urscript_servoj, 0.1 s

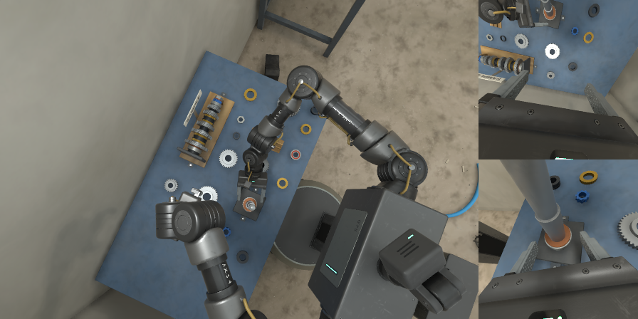R joints 84 27 -118 106 -20 15 -123, 415 -9 60, -25 72 -65, 94 33 0, 82. L joints 135 0 -126 70 -74 53 153, 572 97 404, 0 0 -100, 0 100 0, 110. Torso joints 713. Camera 467 -16 1231, 5 -10 -99, -91 -41 0
servoj([1.4579, 0.4789, -2.0522, 1.8451, -0.3531, 0.2539, -2.1389]) # right
rq_move(65) # right
servoj([2.3484, -0.0007, -2.2060, 1.2248, -1.2986, 0.9332, 2.6667]) # left
rq_move(0) # left
set_torso([0.713])

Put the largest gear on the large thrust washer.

servoj([1.4953, 0.5982, -2.0816, 1.8565, -0.3491, 0.3284, -2.1777]) # right
rq_move(0) # right
servoj([2.3477, 0.0005, -2.2045, 1.2270, -1.2982, 0.9310, 2.6684]) # left
